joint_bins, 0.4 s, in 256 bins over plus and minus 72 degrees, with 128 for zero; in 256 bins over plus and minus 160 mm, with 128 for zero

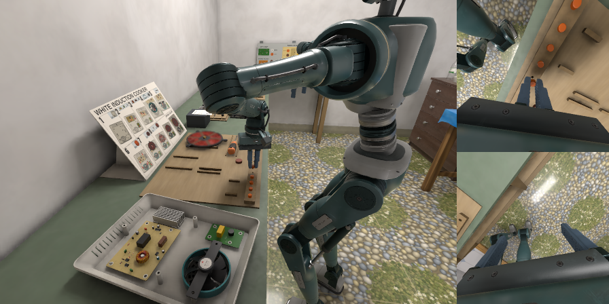R joints 113 66 -120 122 -86 78 -127, 378 -282 982, 0 0 -100, 0 -100 0, 110. L joints 80 66 -117 133 -120 68 32, 280 245 836, 1 0 -100, 69 73 0, 11. Torso joints 427. Base. Camera -131 849 1275, 58 -66 -47, -75 -66 -1

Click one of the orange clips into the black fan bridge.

128 128 128 128 128 128 128 255 136 159 131 138 137 135 100 17 128 128 128 128
